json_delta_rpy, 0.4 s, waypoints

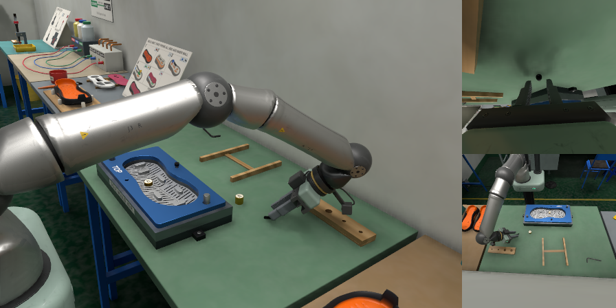R 626 -7 29, -44 54 -72, -78 -62 1, 30. Base. Camera 54 -566 538, 55 72 -42, 80 -59 4

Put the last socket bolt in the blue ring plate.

{"arm": {"position": {"x": -0.2, "y": -0.2, "z": -12.1}, "rotation": {"roll": 0.0, "pitch": -0.1, "yaw": -0.1}}, "base": {"forward": 0.0, "left": -0.1, "turn_left": 0.0}}
